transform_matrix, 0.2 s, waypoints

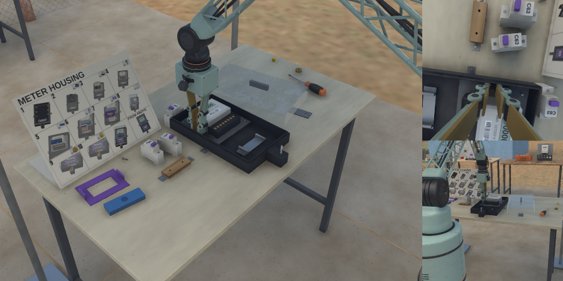R 936 81 49, 0 0 -100, 100 0 0, 17. Camera 82 963 966, 52 -58 -62, -74 -67 0
matrix: 0.003 1.000 0.000 0.936 1.000 -0.003 -0.001 0.081 -0.001 0.000 -1.000 0.049; gripper: 0.017

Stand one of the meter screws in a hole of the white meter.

matrix: 0.003 1.000 0.005 0.936 1.000 -0.003 0.002 0.081 0.002 0.005 -1.000 0.086
